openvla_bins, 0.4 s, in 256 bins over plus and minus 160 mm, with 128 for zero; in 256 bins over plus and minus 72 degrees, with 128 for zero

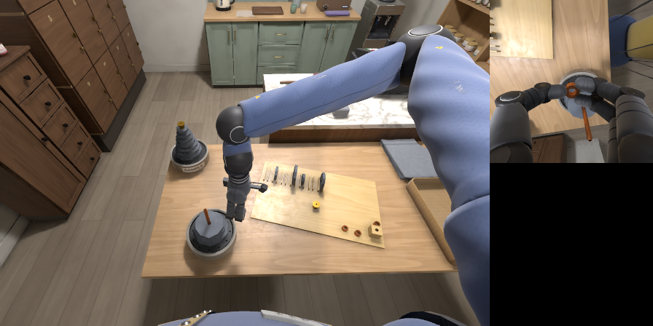R -16 154 783, 0 64 77, -26 74 -62, 12, tips 0 -19 158, 15 15 160, -15 16 160. Base. Head 0 50. Camera 1727, 0 -64 -77

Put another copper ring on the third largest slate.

57 112 96 128 103 98 0 128 128 128 128 128 128 128 128 128 128 128 128 128 128
